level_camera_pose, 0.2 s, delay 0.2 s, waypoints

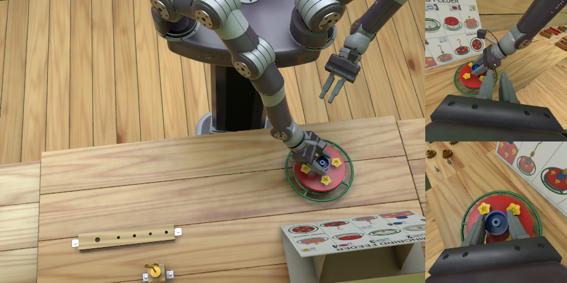R 324 1508 609, 65 73 -23, -34 1 -94, 47. L 323 1362 766, -48 44 -76, -84 1 54, 18. Base. Camera 1589, -2 91 41, 100 2 0
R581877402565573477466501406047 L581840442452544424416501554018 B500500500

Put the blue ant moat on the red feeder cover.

R581878403564573478467500405037 L581840441453545424416502554018
